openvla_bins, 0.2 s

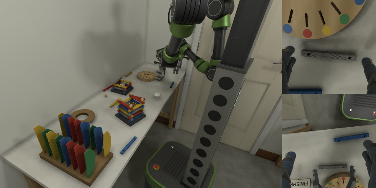R 317 -211 1361, -5 86 50, -45 43 -79, 126, tips 0 -75 145, 12 74 147, -12 74 147. L 189 -167 1452, -6 87 49, 47 -41 78, 126, tips 0 75 145, 12 -74 147, -12 -74 147. Base. Camera 1381, 5 -87 -50

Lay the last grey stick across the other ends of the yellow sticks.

128 128 128 128 128 128 255 128 128 128 128 128 128 128 128 128 128 134 131 128 128 128 254 128 124 128 128 131 128 128 131 128 128 128 128
